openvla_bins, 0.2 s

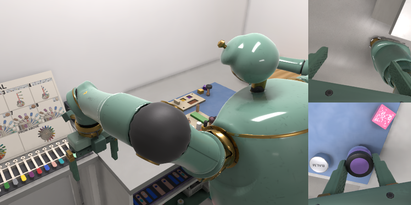R 518 -37 1410, 0 86 51, 40 -47 79, 45. L -161 173 736, 0 86 51, 75 -34 56, 110. Base. Camera 745, 0 -86 -52

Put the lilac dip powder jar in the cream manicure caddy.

114 121 115 128 128 128 80 128 128 128 128 128 128 255 128 128 128
